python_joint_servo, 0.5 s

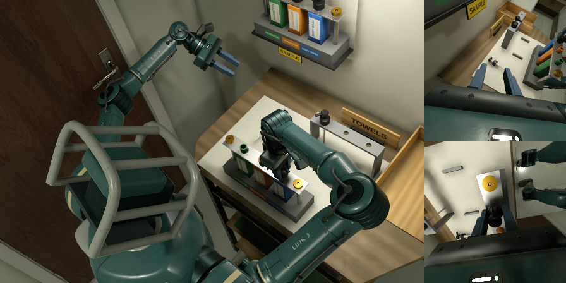R joints 114 20 -112 101 -69 73 163, 422 -43 188, -1 0 -100, -100 -1 1, 31. L joints 77 48 -65 52 -54 78 -73, 621 302 231, 27 -77 -57, -94 -33 0, 38. Torso joints 406. Base. Camera -20 -464 1203, 32 51 -80, 66 -72 -20
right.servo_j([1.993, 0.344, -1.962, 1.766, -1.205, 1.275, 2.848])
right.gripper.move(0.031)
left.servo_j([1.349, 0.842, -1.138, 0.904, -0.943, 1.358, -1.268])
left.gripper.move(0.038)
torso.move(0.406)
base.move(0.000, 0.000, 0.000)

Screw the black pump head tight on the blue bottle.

right.servo_j([1.934, 0.366, -1.886, 1.767, -1.262, 1.339, 2.183])
right.gripper.move(0.068)
